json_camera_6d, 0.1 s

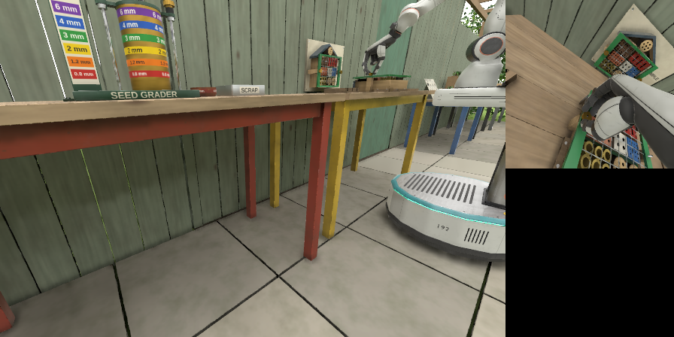R 725 -592 1284, 1 93 36, -56 -30 77, 17, tips 21 48 176, 34 85 178, 9 87 178, -15 61 79, -31 59 72. Base. Camera 807, -2 -94 -33
{"arm": {"position": [0.725, -0.592, 1.284], "rotation": [-0.829, 0.209, -0.518, -0.559, -0.297, 0.774], "gripper": 0.017, "thumb": [0.021, 0.048, 0.176], "index": [0.034, 0.085, 0.178], "middle": [0.009, 0.087, 0.178], "ring": [-0.015, 0.061, 0.079], "little": [-0.031, 0.059, 0.072]}, "base": [0.000, 0.000, 0.000]}

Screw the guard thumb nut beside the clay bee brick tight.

{"arm": {"position": [0.725, -0.592, 1.284], "rotation": [-0.935, 0.151, -0.321, -0.354, -0.338, 0.872], "gripper": 0.002, "thumb": [0.023, 0.063, 0.171], "index": [0.033, 0.077, 0.175], "middle": [0.008, 0.079, 0.175], "ring": [-0.015, 0.061, 0.079], "little": [-0.030, 0.059, 0.072]}, "base": [0.000, 0.000, 0.000]}
